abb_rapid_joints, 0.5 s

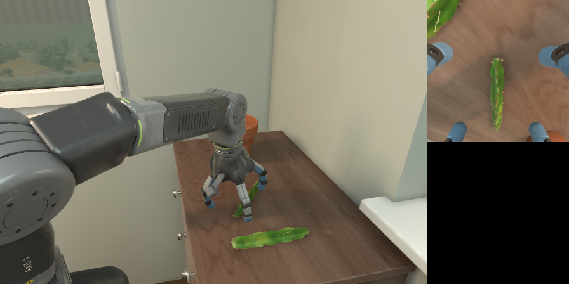R joints 67 28 103 111 153 -62 129, 425 175 68, 17 21 -96, -12 98 19, 117, tips 0 -69 147, 64 0 147, 0 64 147, -64 0 147. Camera 266 -391 500, 16 88 -44, 98 -20 -2
MoveAbsJ [66.5,28.5,103.3,110.8,153.3,-62.3,128.8], vmax, fine, tool0;
g_MoveTo 117.1;
Set_thumb [0.0,-68.8,147.0];
Set_index [63.9,0.0,147.0];
Set_middle [0.0,64.3,147.0];
Set_ring [-64.3,0.0,147.0];

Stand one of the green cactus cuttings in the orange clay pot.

MoveAbsJ [58.9,31.8,97.9,109.9,148.2,-61.6,132.6], vmax, fine, tool0;
g_MoveTo 83.0;
Set_thumb [0.0,-53.3,147.0];
Set_index [42.4,0.0,147.0];
Set_middle [0.0,42.7,147.0];
Set_ring [-42.7,0.0,147.0];
